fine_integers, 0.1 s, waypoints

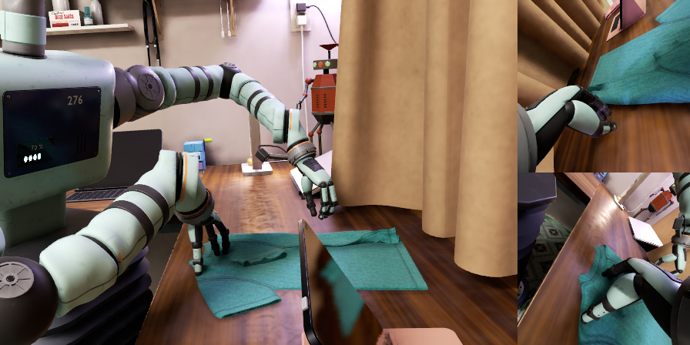R 327 115 764, 0 1 -100, -7 100 1, 73, tips 12 -1 106, 17 82 106, 3 87 105. L 465 335 794, 0 0 -100, -91 42 0, 11, tips 13 -27 105, 17 -51 105, 3 -51 106. Base. Camera 729 -503 1074, -42 88 -21, 91 42 -6
32721,11493,76357,-1137,31367,100,7314,1234,-94,10584,1747,8235,10633,289,8725,10487,46490,33542,79364,-16873,26456,28,1116,1261,-2742,10485,1749,-5116,10540,344,-5120,10557,0,0,0

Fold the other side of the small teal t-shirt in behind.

32715,11449,76080,-933,31398,-8,6913,1224,-10,10646,1751,8195,10691,370,8430,10530,49024,33567,80098,-16741,26474,36,930,1251,-2862,10484,1750,-5038,10542,344,-5093,10464,5,5,3
